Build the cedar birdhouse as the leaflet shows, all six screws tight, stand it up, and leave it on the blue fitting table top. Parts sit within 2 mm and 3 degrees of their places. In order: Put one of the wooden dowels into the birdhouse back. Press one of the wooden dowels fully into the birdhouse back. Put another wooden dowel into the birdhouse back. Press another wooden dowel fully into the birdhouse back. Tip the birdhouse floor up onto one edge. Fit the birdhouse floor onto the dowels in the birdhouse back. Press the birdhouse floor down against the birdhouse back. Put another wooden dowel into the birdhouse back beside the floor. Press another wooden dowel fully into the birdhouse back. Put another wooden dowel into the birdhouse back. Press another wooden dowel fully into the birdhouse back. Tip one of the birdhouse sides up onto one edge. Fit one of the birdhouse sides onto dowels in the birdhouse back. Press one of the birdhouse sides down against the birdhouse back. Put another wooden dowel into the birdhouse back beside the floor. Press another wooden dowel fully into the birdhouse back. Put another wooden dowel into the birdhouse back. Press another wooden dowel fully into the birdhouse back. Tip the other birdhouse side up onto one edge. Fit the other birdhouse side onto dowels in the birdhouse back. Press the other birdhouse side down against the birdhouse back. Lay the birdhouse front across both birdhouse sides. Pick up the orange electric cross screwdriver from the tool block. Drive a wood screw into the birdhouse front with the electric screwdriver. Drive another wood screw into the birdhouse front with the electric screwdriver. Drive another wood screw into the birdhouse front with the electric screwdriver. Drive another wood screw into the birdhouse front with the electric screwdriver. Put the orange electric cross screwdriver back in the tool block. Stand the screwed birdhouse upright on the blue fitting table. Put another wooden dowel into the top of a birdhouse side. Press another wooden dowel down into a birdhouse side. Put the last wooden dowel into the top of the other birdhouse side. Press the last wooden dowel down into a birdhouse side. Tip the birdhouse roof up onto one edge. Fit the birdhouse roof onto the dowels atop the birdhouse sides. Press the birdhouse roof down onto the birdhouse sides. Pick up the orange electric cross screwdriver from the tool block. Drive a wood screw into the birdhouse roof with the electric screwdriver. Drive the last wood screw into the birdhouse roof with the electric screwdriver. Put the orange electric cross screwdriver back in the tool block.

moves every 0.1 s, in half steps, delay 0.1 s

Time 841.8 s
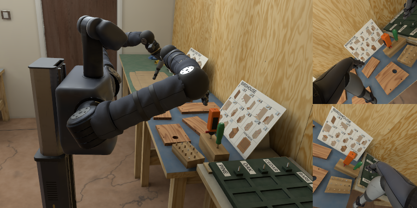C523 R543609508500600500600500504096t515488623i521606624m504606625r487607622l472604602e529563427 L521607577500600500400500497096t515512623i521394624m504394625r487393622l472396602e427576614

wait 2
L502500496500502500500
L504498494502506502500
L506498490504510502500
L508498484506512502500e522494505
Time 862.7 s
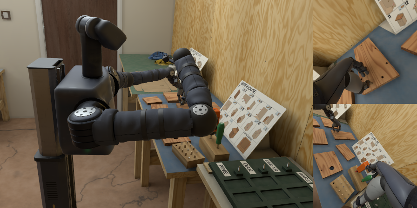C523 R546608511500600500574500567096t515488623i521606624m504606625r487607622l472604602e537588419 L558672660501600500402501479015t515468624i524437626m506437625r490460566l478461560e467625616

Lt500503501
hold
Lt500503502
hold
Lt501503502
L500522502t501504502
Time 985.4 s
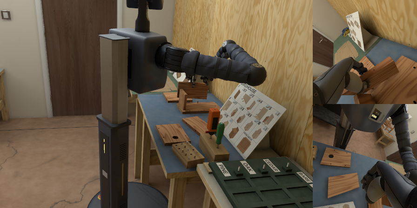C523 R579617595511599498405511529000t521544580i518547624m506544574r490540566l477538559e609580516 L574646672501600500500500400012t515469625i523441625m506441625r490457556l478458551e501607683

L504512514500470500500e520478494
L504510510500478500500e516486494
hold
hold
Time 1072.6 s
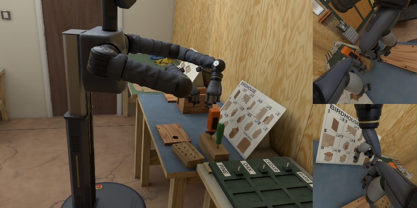C523 R560642575517599496587483454000t521544580i517548625m506544574r490540566l477538559e532594508 L580642575502600499532500595030t515476625i524430626m506431625r490460566l478461559e536588652

hold
R496498480500496500500 Lt500505500i500495500m500495500 B500500500
R493496454500492502500 L496502498
R492494428500490504500 L482512486500494500500
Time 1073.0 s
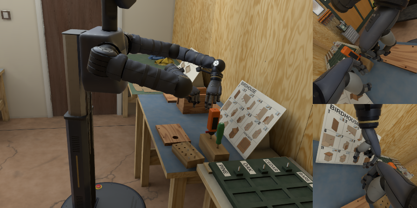C523 R560642574517599496588483455000t521544580i517548625m506544574r490540566l477538559e532594506 L580642575502600499532500595032t515477625i524430626m506430625r490460566l478461559e536588653

R488492412500488504500e488480402 L465524473500486500500
R486492404500486504500 L445540463500478500500
R486492404500484504500 L431550454500474500500
R486492404500484504500 L423556450500472502500
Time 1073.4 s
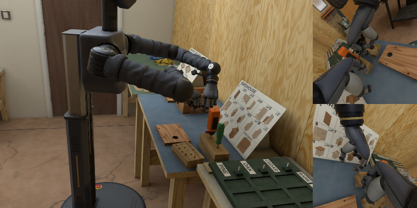C523 R558641556515599498592485463000t521544580i517548625m506544574r490540566l477538559e530590486 L574647570502600500523500597040t515481625i524426626m506426625r490460566l478461559e534590655

R486492404498486504500e451474389 L423556448500470502500
R486492402498486504500e440468393 L421558446500470500500
R486492404500486504500e428470394 L421556446500470500500
R486492404500486506500e418472402 L423554448498470502500
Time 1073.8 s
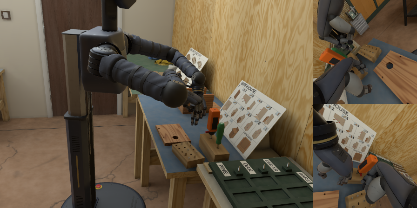C523 R555639536512599499596488473000t521544580i517548625m506544574r490540566l477538559e519585463 L557659559501600501502499600040t515481625i524426626m506426625r490460566l478461559e533594655

R488492408500486504500e412472412 L425552450498470502500
R490492424500488502500e420482432 L439544459500476500500
R491494444500490502500e435488452 L455532469500482500500
R495498470 L476518483498488500500
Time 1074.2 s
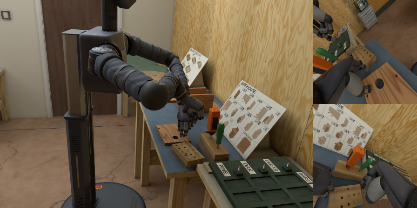C523 R552637517510600500598490483000t521544580i517548625m506544574r490540566l477538559e502580444 L542670548500600500483500598040t515481625i524426626m506426625r490460566l478461559e532602650

hold
hold
hold
hold
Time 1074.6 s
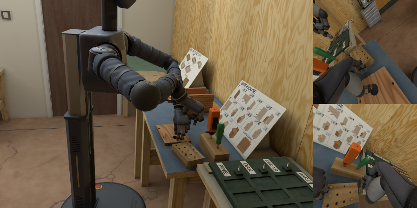C523 R552637513509600500599491485000t521544580i517548625m506544574r490540566l477538559e497579440 L539672546500600499477501597040t515481625i524426626m506426625r490460566l478461559e531606648

hold
hold
hold
hold
hold
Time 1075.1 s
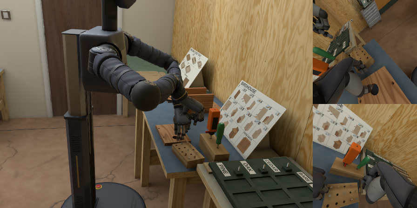C523 R552637513509600500598491485000t521544580i517548625m506544574r490540566l477538559e497579440 L539672546500600499478501597040t515481625i524426626m506426625r490460566l478461559e531606648

L500510500
L500522500502502500500
L500530500
L500530500
L498528500
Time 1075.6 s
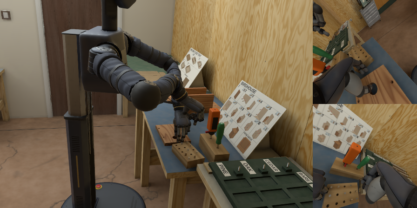C523 R552637513509600500598491485000t521544580i517548625m506544574r490540566l477538559e497579440 L539676546500600500478500598040t515481625i524426626m506426625r490460566l478461559e531608648

L498522500
L500514500
hold
hold
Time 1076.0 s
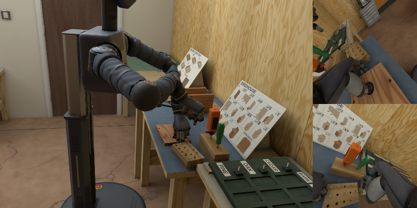C523 R552637513509600500598491485000t521544580i517548625m506544574r490540566l477538559e497579440 L539680546500600500478500598039t515481625i524426626m506426625r490460566l478461559e530610647

L500500498t500494500i500505500m500504500
Lt500493500i500506500m500505500
Li500506500m500505500
Lt500495500i500506500m500505500
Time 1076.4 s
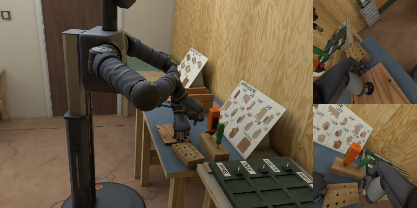C523 R552637513509600500598491485000t521544580i517548625m506544574r490540566l477538559e497579440 L539681546500600500478500598032t515476625i524429626m506429625r490460566l478461559e530610647

Lt499500500i500506500m500505500
Lt500499500i500502500m500501500
Lt500490497i499504498m500503498r500500499l501500499
Lt502480494i499507497m499506497r500500497l501500497
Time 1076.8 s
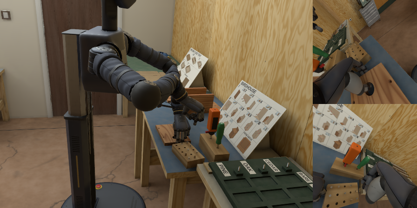C523 R552637513509600500598491485000t521544580i517548625m506544574r490540566l477538559e497579440 L539680546500600500478500598028t515476625i524434626m507433626r490460566l478461559e530610647

L500498502t502476493i499510497m499509497
L500486500i499511497m499509497r500500497
L502470502500498500500t502479494r500500497l500500498
L508452512500494500500l501500498
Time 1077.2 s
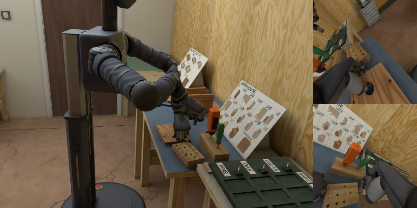C523 R552637513509600500598491485000t521544580i517548625m506544574r490540566l477538559e497579440 L539679546500600500478500598025t515473624i524433625m506433625r490460563l479461556e530610647

L513440526500490500500m500509497r500500497l501499498
L523428547500484500500t502478493r500499497l500499498
L529426563502476500500
L534424571502472500500r500499497l500500498e489452564
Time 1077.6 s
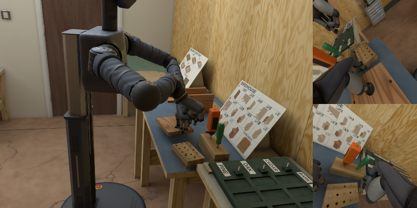C523 R552637513509600500598491485000t521544580i517548625m506544574r490540566l477538559e497579440 L543666553500600499469501595025t515473624i524434625m506434625r490460559l479460554e530604654

L536424573502472500500e485448564
L538426575502472500500r500499498l500499498e479450562
L538430577502470500500e473454559
L540446581500468502500e467462557
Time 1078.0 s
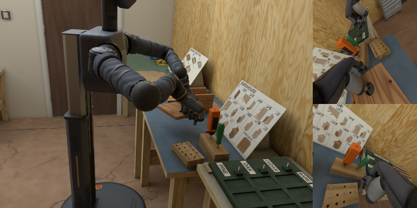C523 R552637513509600500598491485000t521544580i517548625m506544574r490540566l477538559e497579440 L551650569501600500450500586025t515474624i524434625m506434625r490459557l478459551e526595668

R500500500 L542462587500466502500r500498499
L546480595502464500500
L550492599502464500500
L552498599502462500500
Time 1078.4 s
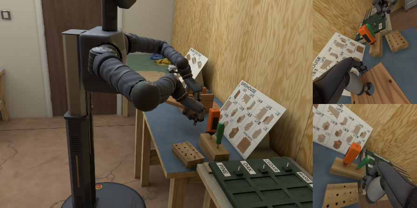C523 R552637513509600500598491485000t521544580i517548625m506544574r490540566l477538559e497580440 L560643588501600500429501571025t515474624i524434625m506434625r490457556l478458551e517588680

L550500599502462500500
L550500601502462500500e461482533
L550498601500460502500
L550498599500460502500
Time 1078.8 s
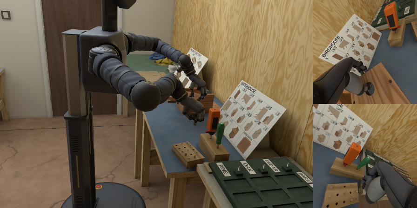C523 R552637513509600500598491485000t521544580i517548625m506544574r490540566l477538559e497580440 L571643610501600500412501548025t515474624i524434625m506434625r490457556l478458551e507586689

L550498599502462500500
L550498599502462500500
L550498599500462500500
L550498599500462500500
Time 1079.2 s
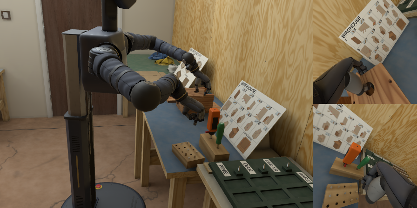C523 R552637513509600500598491485000t521544580i517548625m506544574r490540566l477538559e497580440 L581643631500600500402500521025t515474624i524434625m506434625r490457556l478458551e501584693

L550498601502460500500e496488504
L548498599502460500500
L548498593502464500500
L538500577500470502500
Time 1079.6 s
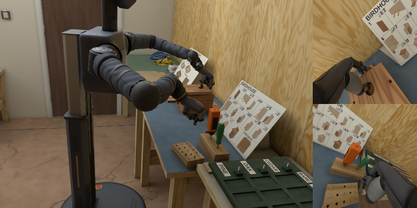C523 R552637513509600500598491485000t521544580i517548625m506544574r490540566l477538559e497580440 L592643653501600500400501493025t515474624i524434625m506434625r490457556l478458551e499582694

L529498557500478500500
L515498530502488500500
L504498510
hold
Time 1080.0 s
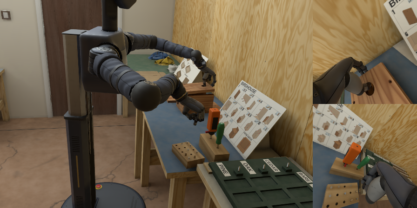C523 R552637513509600500598491485000t521544580i517548625m506544574r490540566l477538559e497580440 L597643663500600500402500479025t515474624i524434625m506434625r490457556l478458551e501583693

hold
L500498500
hold
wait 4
L498496498
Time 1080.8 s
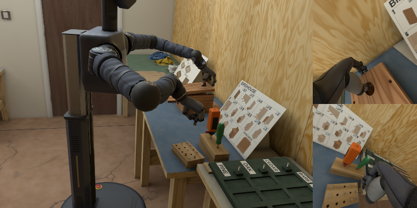C523 R552637513509600500598491485000t521544580i517548625m506544574r490540566l477538559e497580440 L597643663500600501402501479025t515474624i524434625m506434625r490457556l478458551e501583693

hold
hold
L500498500
hold
L500500500498500502500
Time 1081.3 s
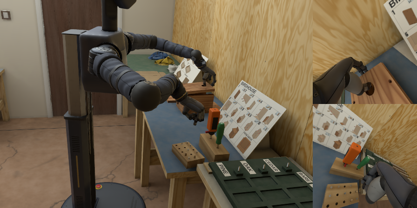C523 R552637513509600500598491485000t521544580i517548625m506544574r490540566l477538559e497580440 L597643663500600501402501479025t515474624i524434625m506434625r490457556l478458551e501583693

L500506500498500504500
L500512500498500508500
L498518502496500510500
L498522502496500510500
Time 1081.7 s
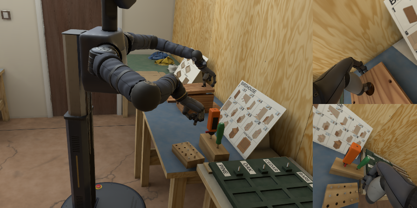C523 R552637513509600500598491485000t521544580i517548625m506544574r490540566l477538559e497580440 L597645663497600499402497479025t515474624i524434625m506434625r490457556l478458551e502583693

L500518502
L500514500498498504500
hold
L498502500500500502500
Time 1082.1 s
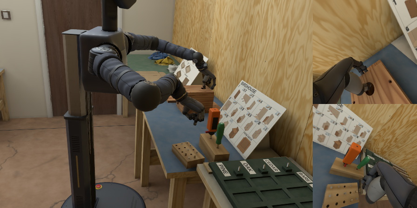C523 R552637513509600500598491485000t521544580i517548625m506544574r490540566l477538559e497580440 L597649663493600497403493479025t515474624i524434625m506434624r490457556l478458551e503584692

hold
hold
L500502500500500500500t501488497i499505499m500504499
L500500500t499500500i500501500m500501500
L498486500t500501500i500498500m500498500
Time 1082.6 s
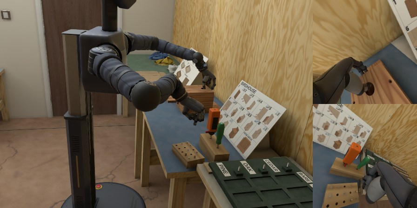C523 R552637513509600500598491485000t521544580i517548625m506544574r490540566l477538559e497580440 L597649663494600497402493479025t515474625i524434625m506434625r490457556l478458551e503584692

L498470500t500502500i500497500m500497500
L500460500t500503500i500496500m500496500
L500460500t500506500i500494500m500494500r500501502l500501501
L500474500t500505500r500503503l501503503
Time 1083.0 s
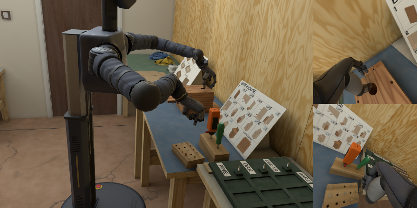C523 R552637513509600500598491485000t521544580i517548625m506544574r490540566l477538559e497580440 L597643663493600497403493479032t515477625i524430625m506430625r490457556l478459551e502583692

Lr500502506l501502505
Lr500501504
Ll500500502
Lm500500501r500500502l500500502
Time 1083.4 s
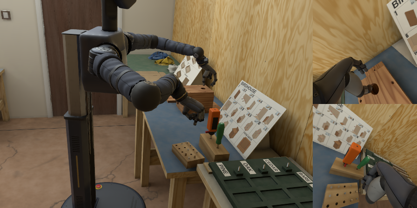C523 R552637513509600500598491485000t521544580i517548625m506544574r490540566l477538559e497580440 L597641663493600497403493479040t515481625i524426625m506426625r490459561l479461556e502582693

Lt500499500
Lr500500502
Lr500500502l500500502
Lr500500502
Lr500500502
L500502500502500498500
L500508498l501500501
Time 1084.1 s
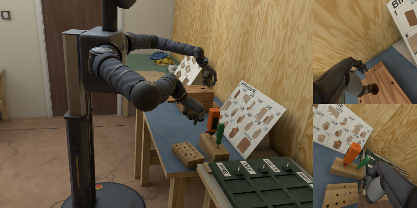C523 R552637513509600500598491485000t521544580i517548625m506544574r490540566l477538559e497580440 L597641663493600497403493479039t515480625i524426625m506426626r490460565l478461559e502582693

L498516500502500496500
L498524500502500492500
L498530500502500492500
L498528500502500492500
